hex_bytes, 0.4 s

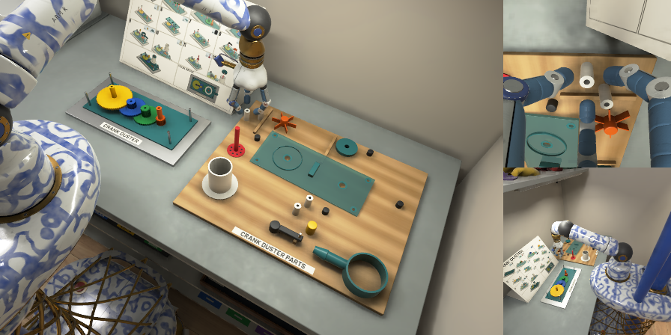R 41 724 767, 0 100 -1, 84 0 54, 35, tips 0 -24 147, 23 14 146, -23 14 146. Base. Camera 785, 6 79 61, 100 -7 0

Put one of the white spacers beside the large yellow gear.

8037FE8E3800800800DA78008508007C67D380183A7DB801800800800
